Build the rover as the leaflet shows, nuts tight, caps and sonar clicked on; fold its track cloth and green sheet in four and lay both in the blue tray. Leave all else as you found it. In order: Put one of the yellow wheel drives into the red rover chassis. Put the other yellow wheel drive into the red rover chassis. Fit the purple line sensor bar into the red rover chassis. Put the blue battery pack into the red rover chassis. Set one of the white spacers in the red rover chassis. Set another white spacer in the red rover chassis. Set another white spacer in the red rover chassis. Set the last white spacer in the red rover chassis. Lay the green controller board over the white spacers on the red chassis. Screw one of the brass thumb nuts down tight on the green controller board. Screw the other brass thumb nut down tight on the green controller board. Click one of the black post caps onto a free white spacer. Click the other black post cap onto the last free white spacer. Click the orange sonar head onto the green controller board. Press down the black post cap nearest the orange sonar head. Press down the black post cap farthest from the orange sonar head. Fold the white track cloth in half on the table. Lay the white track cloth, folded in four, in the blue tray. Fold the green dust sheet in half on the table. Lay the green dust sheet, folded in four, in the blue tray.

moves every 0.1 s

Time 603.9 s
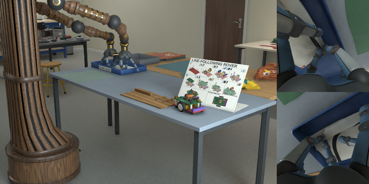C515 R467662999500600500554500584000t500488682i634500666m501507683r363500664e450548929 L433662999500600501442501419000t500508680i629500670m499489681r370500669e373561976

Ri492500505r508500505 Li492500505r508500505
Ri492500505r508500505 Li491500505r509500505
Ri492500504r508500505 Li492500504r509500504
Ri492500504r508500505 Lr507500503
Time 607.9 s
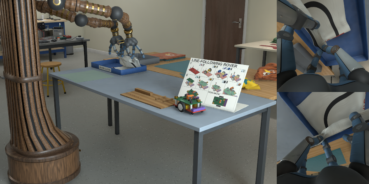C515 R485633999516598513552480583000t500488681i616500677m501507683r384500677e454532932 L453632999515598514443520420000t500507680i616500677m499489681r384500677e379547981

R515492514504500495500 L516492515503500495500
R516494514504500495500 L516493516504500495500
R515497515504500496500e493502515 L516497515504501495500e500498518
R515499514504500495500 L515500515504500495500e500499520
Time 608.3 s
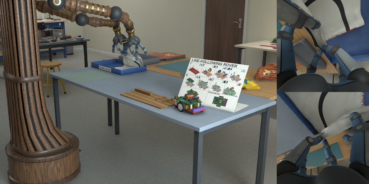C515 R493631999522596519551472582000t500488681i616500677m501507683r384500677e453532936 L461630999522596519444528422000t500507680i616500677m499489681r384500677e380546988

R514501513504500495500 L514502513504500495500e498502518
R512503512504500496500 L511504511504500495500
R509504509503500497500 L508504509503500496500
R505503506502500497500 L506503506502500497500
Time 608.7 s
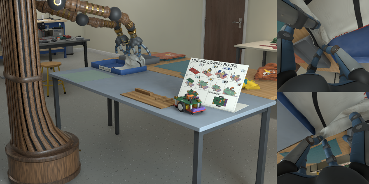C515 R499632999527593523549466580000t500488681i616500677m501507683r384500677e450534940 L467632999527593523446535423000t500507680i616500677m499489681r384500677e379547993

R502501503 L502501503
hold
hold
hold
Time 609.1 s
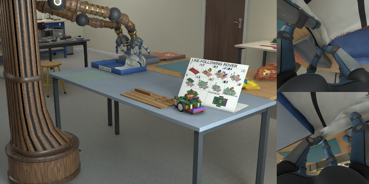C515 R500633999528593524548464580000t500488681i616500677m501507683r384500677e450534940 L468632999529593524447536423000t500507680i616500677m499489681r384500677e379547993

hold
R498498500
hold
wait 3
Le497507510
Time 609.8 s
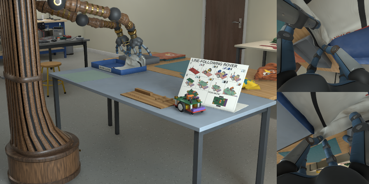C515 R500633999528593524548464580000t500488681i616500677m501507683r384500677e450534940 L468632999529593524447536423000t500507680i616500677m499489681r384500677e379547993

L498499501e494513512
L498500501e492516513
Le492516513
Le492515513
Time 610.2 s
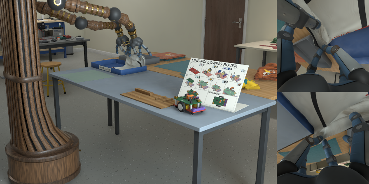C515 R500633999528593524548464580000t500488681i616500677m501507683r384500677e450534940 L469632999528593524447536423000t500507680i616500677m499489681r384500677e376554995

Le492514513
Le491514514
Le491513515
Le492511515
